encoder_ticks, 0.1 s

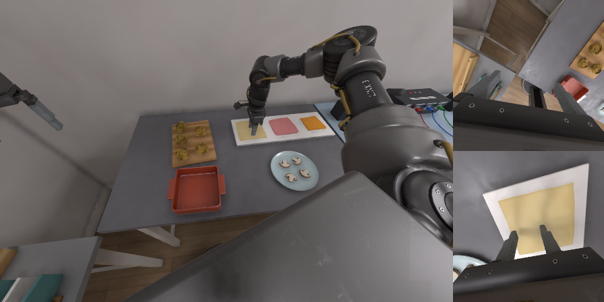R joints 103 42 -125 86 -65 12 -117, 562 -395 44, 0 0 -100, 95 -32 0, 46. L joints 137 24 -131 88 -74 42 145, 552 277 322, 0 0 -100, 0 -100 0, 110. Torso joints 762. Base. Head -26 52. Camera 118 -33 571, 56 -27 -78, -44 -90 0
3225,2524,625,3028,1314,2183,713,46,3607,2320,562,3054,1203,2531,3697,110,762,0,0,2048,1751,2635

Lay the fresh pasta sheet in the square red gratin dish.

3205,2522,625,3022,1329,2171,711,46,3608,2322,562,3056,1203,2530,3697,110,762,0,0,2048,1751,2635
